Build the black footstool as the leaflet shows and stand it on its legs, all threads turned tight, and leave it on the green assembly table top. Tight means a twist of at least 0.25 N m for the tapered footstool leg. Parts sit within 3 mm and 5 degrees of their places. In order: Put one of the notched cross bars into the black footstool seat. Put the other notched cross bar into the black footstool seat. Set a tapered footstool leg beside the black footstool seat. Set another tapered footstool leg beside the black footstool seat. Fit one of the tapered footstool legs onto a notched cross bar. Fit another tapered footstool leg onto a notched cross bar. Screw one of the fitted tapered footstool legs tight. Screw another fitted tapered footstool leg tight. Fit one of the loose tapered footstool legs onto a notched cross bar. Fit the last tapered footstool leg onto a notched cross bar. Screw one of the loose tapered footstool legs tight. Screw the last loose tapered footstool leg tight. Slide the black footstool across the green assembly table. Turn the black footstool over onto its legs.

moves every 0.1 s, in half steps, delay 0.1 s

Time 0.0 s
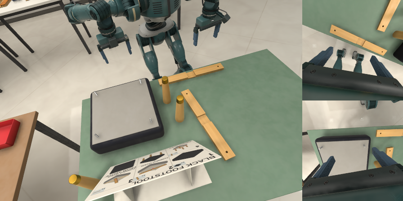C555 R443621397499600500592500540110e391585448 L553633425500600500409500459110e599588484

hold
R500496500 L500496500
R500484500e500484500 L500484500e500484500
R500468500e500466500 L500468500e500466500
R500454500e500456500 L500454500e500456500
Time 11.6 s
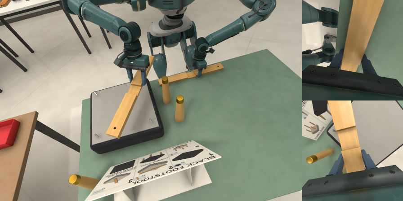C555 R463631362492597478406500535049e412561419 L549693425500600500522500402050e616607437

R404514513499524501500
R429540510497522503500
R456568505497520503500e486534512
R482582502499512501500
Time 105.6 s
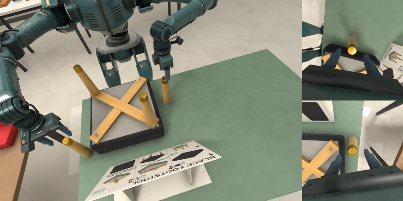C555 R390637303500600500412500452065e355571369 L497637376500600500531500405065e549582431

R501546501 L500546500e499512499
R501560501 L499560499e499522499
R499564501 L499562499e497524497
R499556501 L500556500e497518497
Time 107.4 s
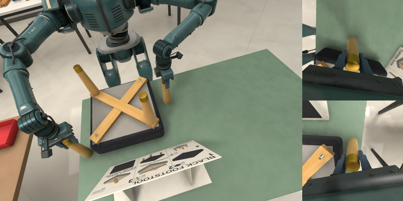C555 R390656304500600500413500451034e356581369 L497656376500600500531500405034e548588430

hold
hold
R500482500 L500482500
R500462500500496500500 L500458500500496500500
R500430500500480500500e494458503 L500428500500478500500
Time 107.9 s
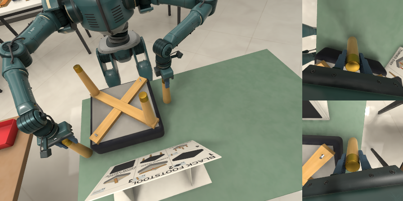C555 R390654304500600500413500451034e356580369 L497654376500600500531500405034e548588430

R500406500500462500500 L501404501500456500500
R500396500500440500500 L501392501500432500500
R501398501500420500500 L501392501500412500500
R500396500499406501500 L499394501500400500500
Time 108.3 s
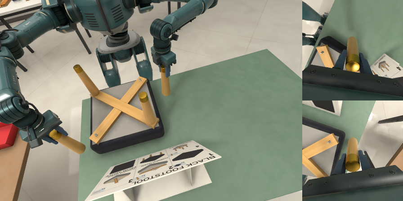C555 R390634304500600500435500424034e354571369 L497633376500600500566500425034e549581431

R501398501499398501500 L494400503500392500500
R504426504500394500500 L487432507500388500500e491460495
R507456504500390500500 L479466510500384500500
R507480504499388499500 L475488512500382500500
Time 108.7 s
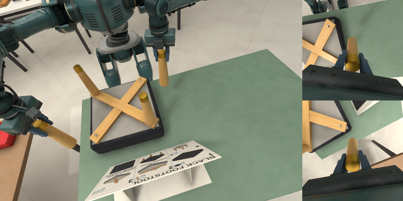C555 R390616304500600500508500400034e355563371 L495615377500600500600500498034e548572430

R509490505499388499500e497496500 L473496513500384500500
R509500505499388501500e500496500 L471502516501388501500
R510502504499392501500 L471504516501394501500
R509504505500396500500 L471506516500400500500
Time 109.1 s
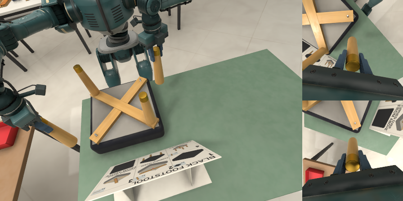C555 R392614305500600500579500439034e355563371 L489614380500600500567500574034e547569429

R510504507500400500500 L469506515500410500500
R510502507499408501500 L476502513500434500500
R510502507499416501500 L486500509500458500500
R509502505500440500500 L493500504501480501500
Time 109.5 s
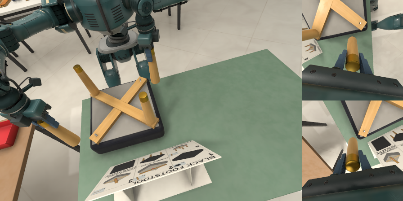C555 R395615307500600500600500508034e355564371 L484615383500600500515500599034e545567427

R504502504500464500500
R501500501500482500500 L500500500500500500500
hold
hold
